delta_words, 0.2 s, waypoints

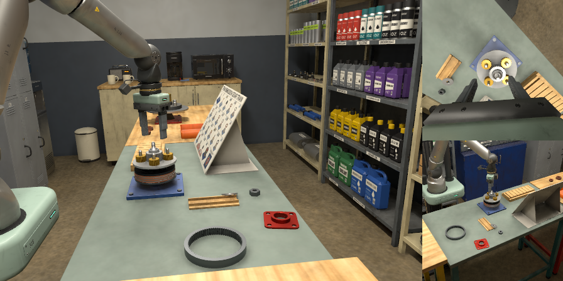R -182 244 1000, 0 100 0, -79 0 61, 70. Base. Camera 1247, -1 26 96, 100 3 0

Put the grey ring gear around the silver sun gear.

R right 20 up 13 near 39 tipaway 0 open 13 B500500500
